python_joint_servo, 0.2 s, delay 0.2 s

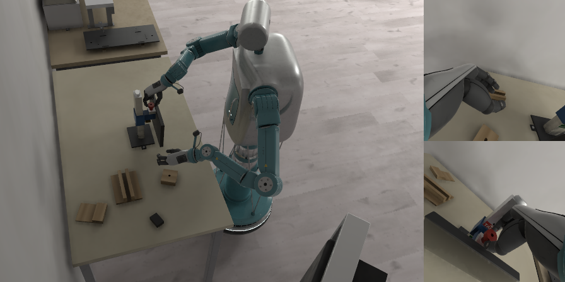R joints 53 29 -64 114 18 -81 59, 505 -75 217, 15 3 -99, 97 18 15, 14, tips 15 26 124, 15 65 125, 7 45 63. L joints -2 62 -25 131 -3 -41 128, 448 236 223, 48 -67 -57, -81 -58 0, 30, tips 16 -24 124, 21 -70 125, 4 -69 125. Torso joints 351. Base. Camera 465 1312 1596, -13 -63 -76, -99 10 9
right.servo_j([0.929, 0.510, -1.117, 1.982, 0.311, -1.413, 1.024])
right.gripper.move(0.014)
right.move_thumb(0.015, 0.026, 0.124)
right.move_index(0.015, 0.065, 0.125)
right.move_middle(0.007, 0.045, 0.063)
left.servo_j([-0.030, 1.076, -0.435, 2.289, -0.053, -0.722, 2.229])
left.gripper.move(0.030)
left.move_thumb(0.016, -0.024, 0.124)
left.move_index(0.021, -0.070, 0.125)
left.move_middle(0.004, -0.069, 0.125)
torso.move(0.351)
base.move(0.000, 0.000, 0.000)

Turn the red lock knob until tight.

right.servo_j([0.914, 0.224, -1.117, 1.811, 0.018, -1.918, 1.427])
right.gripper.move(0.000)
right.move_thumb(0.019, 0.043, 0.119)
right.move_index(0.017, 0.051, 0.121)
left.servo_j([-0.028, 1.074, -0.437, 2.286, -0.053, -0.721, 2.228])
left.move_index(0.022, -0.069, 0.125)
left.move_middle(0.005, -0.070, 0.125)
